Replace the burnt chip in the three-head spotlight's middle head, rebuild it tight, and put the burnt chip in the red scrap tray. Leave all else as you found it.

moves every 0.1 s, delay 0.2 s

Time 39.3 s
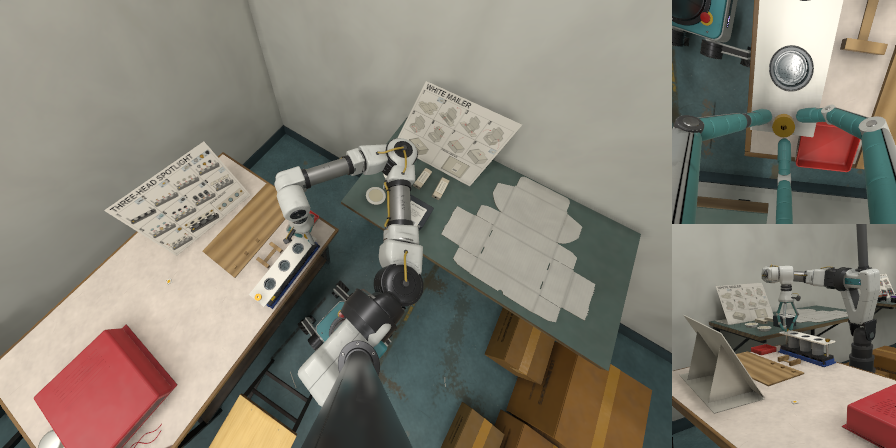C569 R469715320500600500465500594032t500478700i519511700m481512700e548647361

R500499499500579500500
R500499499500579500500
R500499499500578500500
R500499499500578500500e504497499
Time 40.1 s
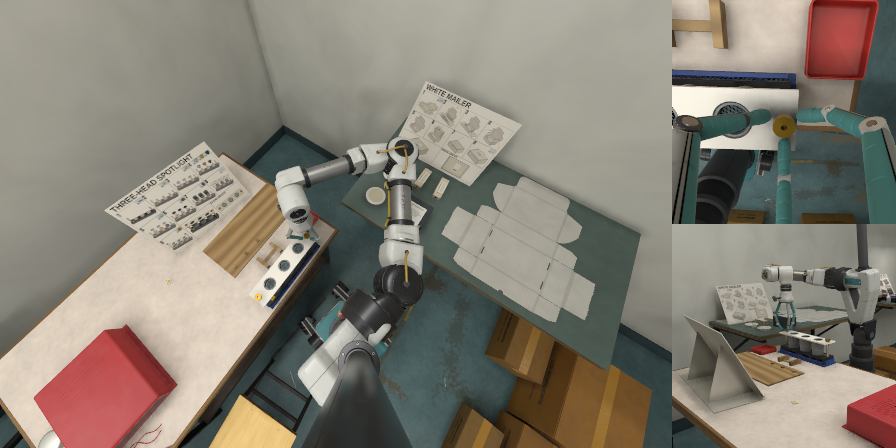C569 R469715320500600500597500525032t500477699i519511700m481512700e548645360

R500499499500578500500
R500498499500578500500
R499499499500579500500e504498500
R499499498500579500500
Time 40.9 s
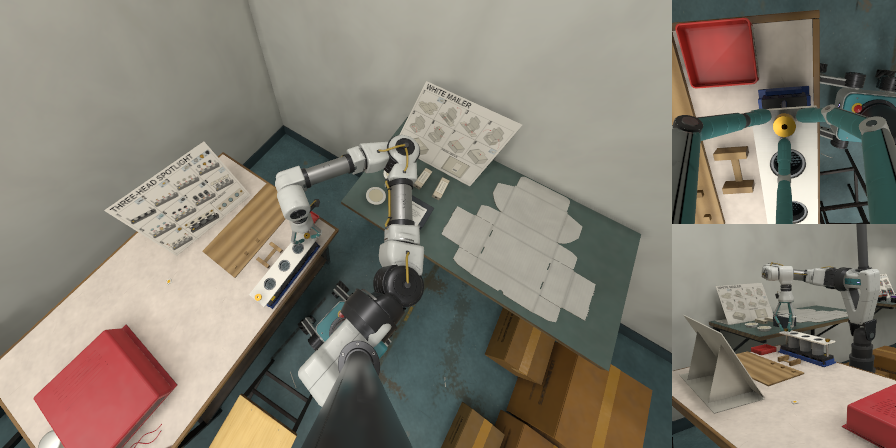C569 R469715320500600500514500401032t500477699i519511700m481512700e548643360

R500499498500579500500t500505500i495498500m505497500
R500499499500575500500t500505500e502497499
R500499498500555500500t500505500i496497500m505497500
R500499498500532500500t500505500i496497500m505497500
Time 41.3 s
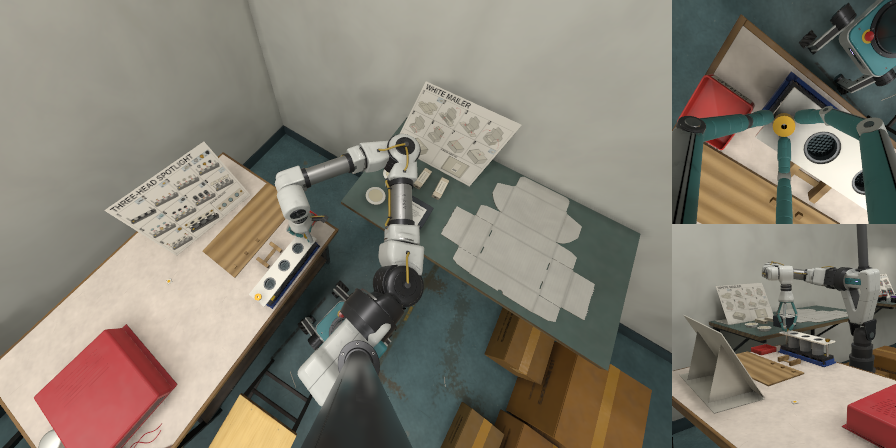C569 R469715320500600500436500423023t500482700i516509700m485509700e548642360

Rt500501499i498499499m502498499
Rt500507497i490496496m509494496
Rt500514495i482492493m516489493
Rt500517494i478489491m520487491
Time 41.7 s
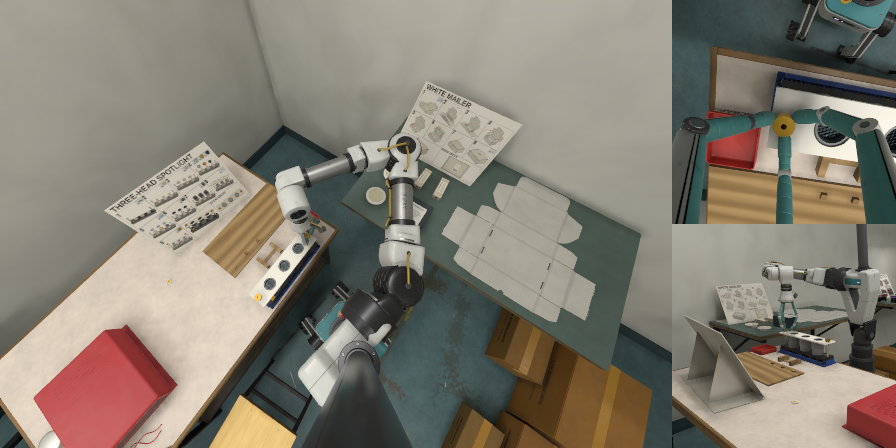C569 R469715320500600500417500444021t500483699i515508700m486509700e548640360

R500498499500496500500
R500498499500477500500
R500498499500454500500
R500498498500436500500m521488491e503504500
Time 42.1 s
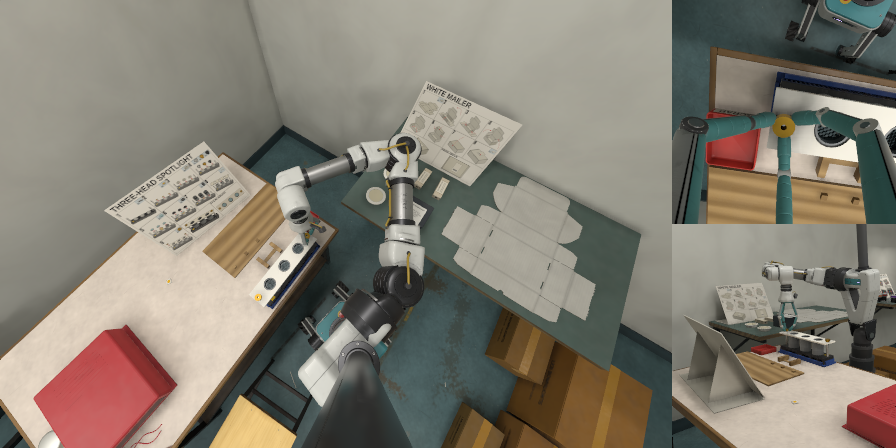C569 R470715320500600500420500439019t500484699i514508699m487508699e549641360

R500498499500427500500
R500498499501423500500
R500498498501422500500i481487492m522489491e502503500
R500498498501422500500
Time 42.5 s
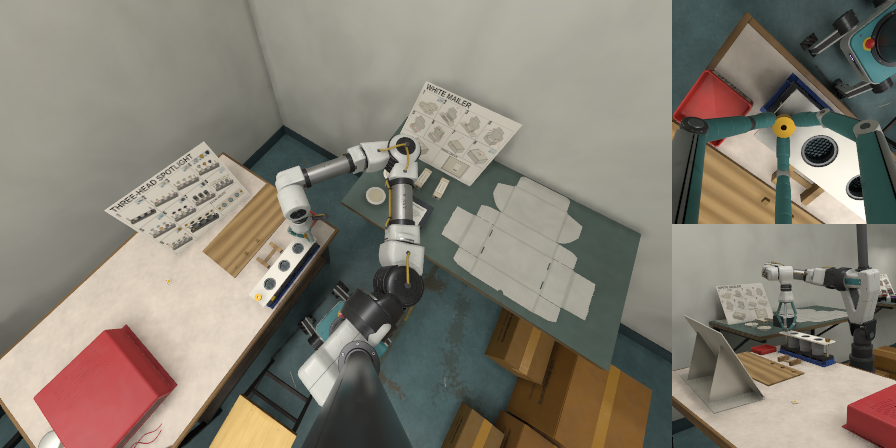C569 R469715320500600500479499402019t500484699i513509699m486507699e549642360

R499498498500422500500
R499498499500421500500
R500498499500421500500e504503500
R500498499500421500500
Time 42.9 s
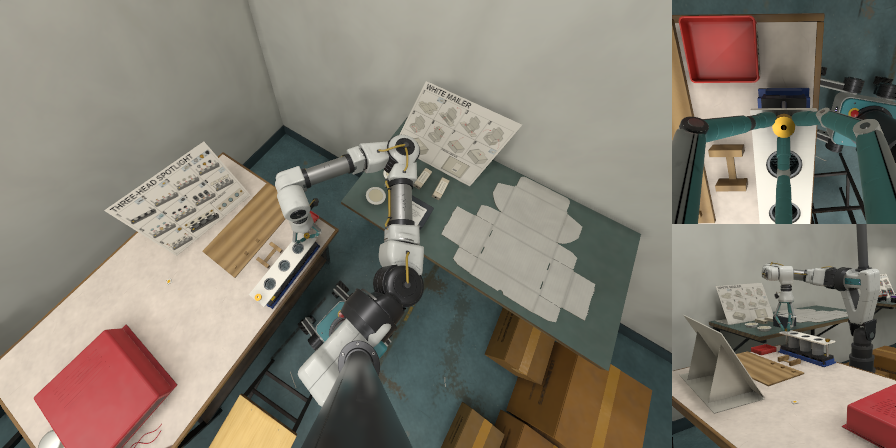C569 R469715320500600500559500419019t500484699i513508699m487508699e548643360

R500498498501422500500
R500498498500422500500
R500498498500422501500e505505500
R500498499500421501500
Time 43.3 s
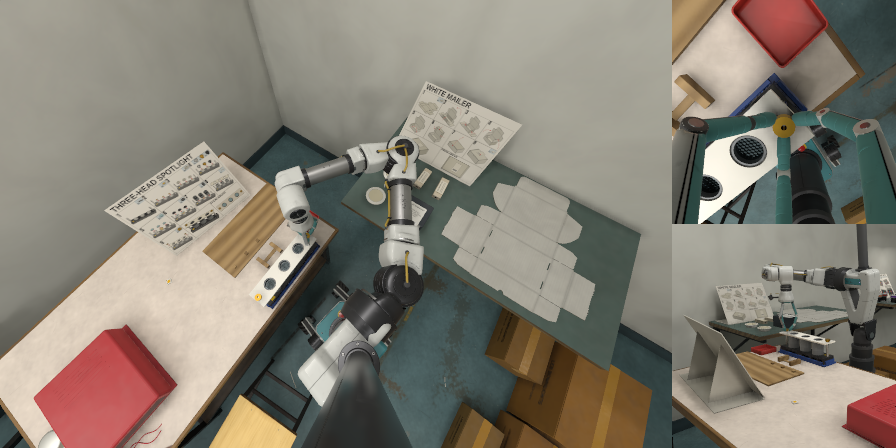C569 R469715320500600500599500489019t500484698i513509699m486508699e548644360

R500498499500421501500t500515495i481486492m522490491
R500498499500421500500e504503500
R499498498501422500500
R499498498501422500500
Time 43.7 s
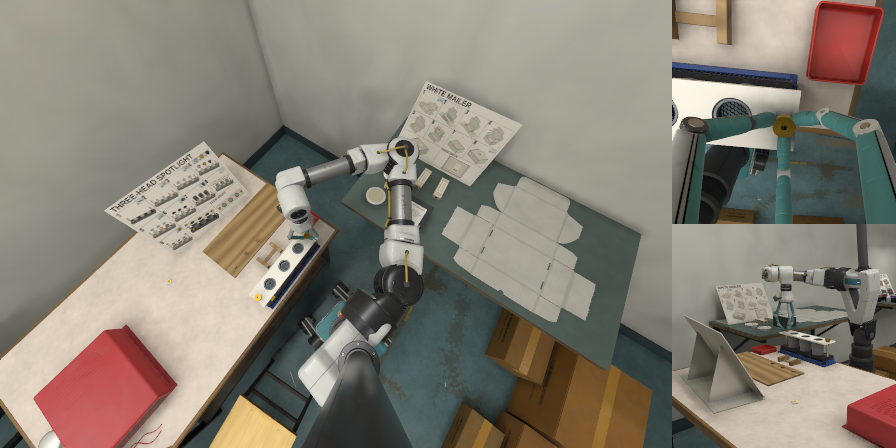C569 R470715320500600500574500567019t500484699i514508699m487508699e548645360

R499498498500422500500
R500498499500422500500e505504500
R499498499500422500500
R500498498500421500500
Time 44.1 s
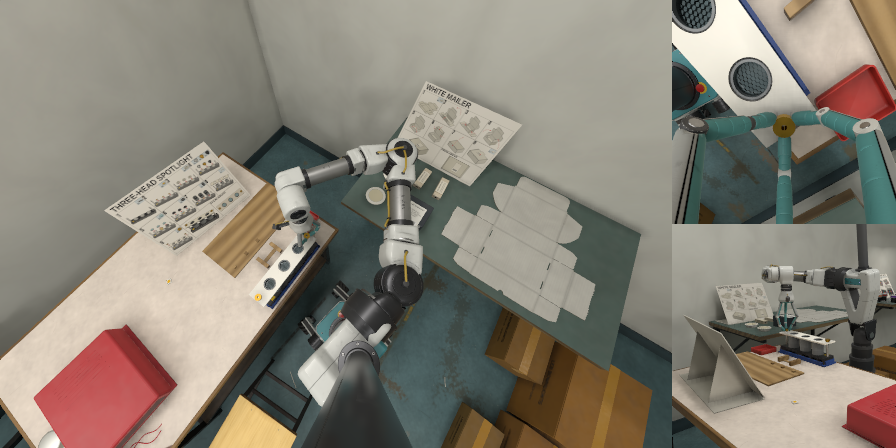C569 R469715320500600500500500600019t500484699i514508699m487508699e548647360

R500498498500421500500e504503500
R500498498500421500500
R500498498500422500500t500511496i485491494m516491493
R500498498500422500500t500504499i495497498m506497498e504503500
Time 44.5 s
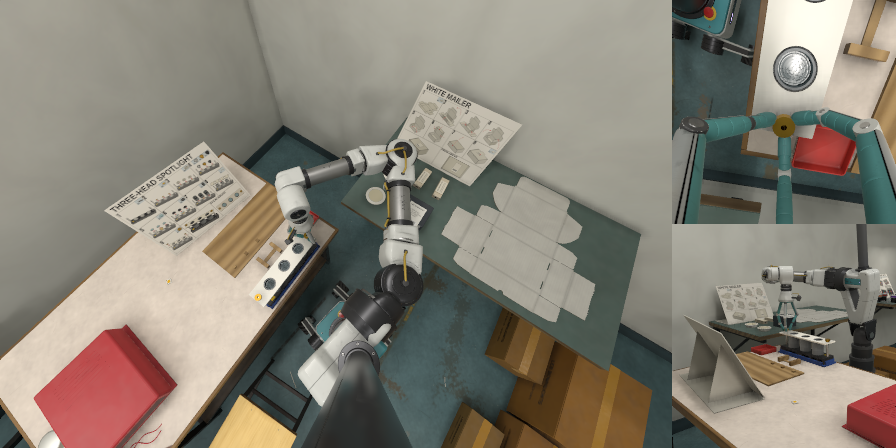C569 R469715320500600500426500567019t500484699i514508699m487508699e548647360

R499498498500425500500t500499500i501500500m500501500
R500498499500445500500t500499500i502500500m499501500
R500498499500471500500t500498500i502500500m499501500
R500498499501509500500t500498500i502501500m499501500
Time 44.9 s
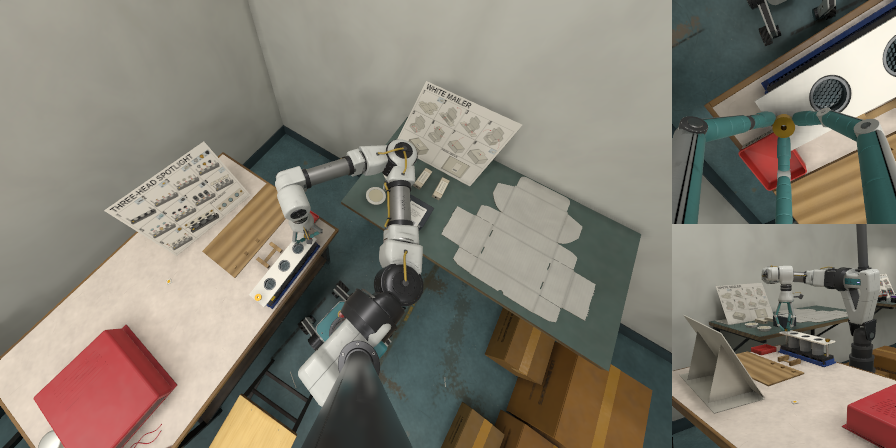C569 R469715320500600500400500495022t500482699i515509699m485509700e548648360

R500499499501541500500t500497500i503501500m498502500e502497499
R500499498500564500500
R500499498500574500500i502501500m497502500
R500499498500577500500e505497500
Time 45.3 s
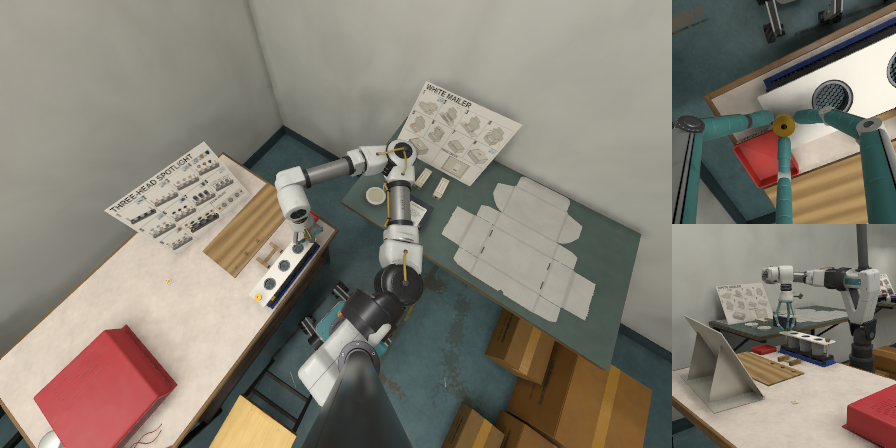C569 R469715320500600500402500519028t500479699i518510699m483511700e548648361

R500499499500578500500t500499501i501501500
R499499499500578500500
R500499499500578500500
R500499498500578500500e505497500
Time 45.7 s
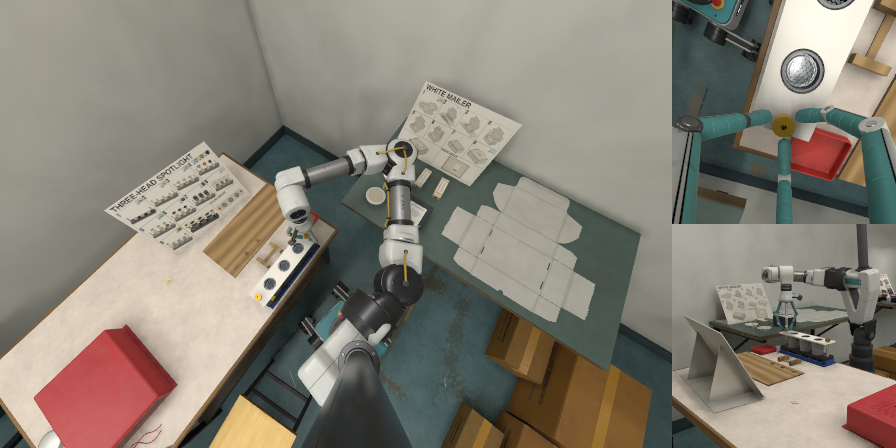C569 R469715320500600500447500585032t500478700i519511699m481512700e548647361

R500499498500579500500
R500498498500579500500
R500498498500579500500
R500499499500578500500e504496499
